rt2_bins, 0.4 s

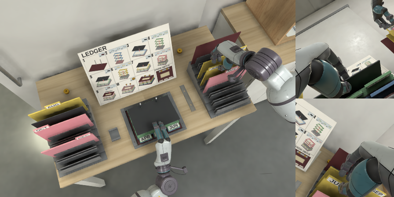R 911 -335 244, 13 0 -99, 99 0 13, 13, tips 21 41 153, 34 75 154, 9 75 155. L 790 -17 75, 96 -12 -25, -24 7 -97, 1, tips 22 -45 153, 29 -67 152, 5 -66 154. Base. Camera 539 124 1114, 35 -13 -93, -36 -93 -1

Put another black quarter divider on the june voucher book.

0 127 128 112 128 127 129 226 128 128 128 128 128 128 128 128 128 101 128 129 128 128 128 243 128 131 129 127 125 128 127 125 128 128 128 128
